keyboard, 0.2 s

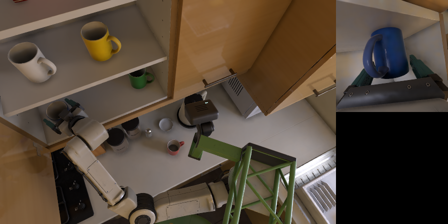R -394 737 344, -77 36 53, -56 0 -83, 94. Camera 1342, 2 90 43, 100 -3 0

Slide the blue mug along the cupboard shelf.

> a4 f1 w3 x40
